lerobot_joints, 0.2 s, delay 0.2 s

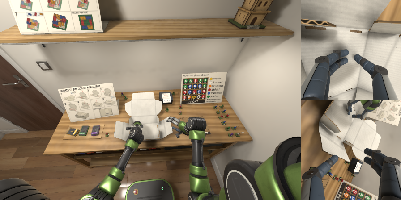R joints 11 -11 123 8 -101 -52, 482 -195 165, 62 51 -60, 39 46 80, 63, tips 0 -40 146, 12 40 147, -12 40 146. L joints -28 -3 91 -41 -36 -131, 543 48 23, 37 -1 -93, 93 -3 37, 13, tips 0 16 145, 12 -14 146, -12 -14 146. Torso joints 712. Base. Head -5 50. Camera 107 -8 894, 64 -6 -76, -10 -100 0
{"right_j1.pos": 10.9, "right_j2.pos": -10.8, "right_j3.pos": 123.4, "right_j4.pos": 8.0, "right_j5.pos": -100.8, "right_j6.pos": -52.3, "right_grip.pos": 50, "right_thumb_x.pos": 0.0, "right_thumb_y.pos": -40.3, "right_thumb_z.pos": 145.6, "right_index_x.pos": 11.5, "right_index_y.pos": 39.9, "right_index_z.pos": 146.9, "right_middle_x.pos": -11.5, "right_middle_y.pos": 39.6, "right_middle_z.pos": 146.5, "left_j1.pos": -28.0, "left_j2.pos": -3.3, "left_j3.pos": 90.6, "left_j4.pos": -41.4, "left_j5.pos": -35.8, "left_j6.pos": -131.2, "left_grip.pos": 10, "left_thumb_x.pos": 0.0, "left_thumb_y.pos": 16.2, "left_thumb_z.pos": 145.4, "left_index_x.pos": 11.5, "left_index_y.pos": -13.9, "left_index_z.pos": 146.3, "left_middle_x.pos": -11.5, "left_middle_y.pos": -14.0, "left_middle_z.pos": 146.3, "t1.pos": 712.4, "forward.pos": 0.0, "left.pos": 0.0, "turn_left.pos": 0.0, "pan.pos": -5.5, "tilt.pos": 49.8}

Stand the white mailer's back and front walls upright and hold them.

{"right_j1.pos": 4.3, "right_j2.pos": -8.7, "right_j3.pos": 123.2, "right_j4.pos": 15.4, "right_j5.pos": -103.3, "right_j6.pos": -10.9, "right_grip.pos": 36, "right_thumb_x.pos": 0.0, "right_thumb_y.pos": -28.7, "right_thumb_z.pos": 144.7, "right_index_x.pos": 11.5, "right_index_y.pos": 30.2, "right_index_z.pos": 146.0, "right_middle_x.pos": -11.5, "right_middle_y.pos": 29.7, "right_middle_z.pos": 145.7, "left_j1.pos": -28.1, "left_j2.pos": -3.2, "left_j3.pos": 89.3, "left_j4.pos": -42.1, "left_j5.pos": -35.2, "left_j6.pos": -130.0, "left_grip.pos": 24, "left_thumb_x.pos": 0.0, "left_thumb_y.pos": 16.1, "left_thumb_z.pos": 145.5, "left_index_x.pos": 11.5, "left_index_y.pos": -30.7, "left_index_z.pos": 150.3, "left_middle_x.pos": -11.5, "left_middle_y.pos": -31.0, "left_middle_z.pos": 150.3, "t1.pos": 711.8, "forward.pos": 0.0, "left.pos": 0.0, "turn_left.pos": 0.0, "pan.pos": -5.5, "tilt.pos": 49.8}
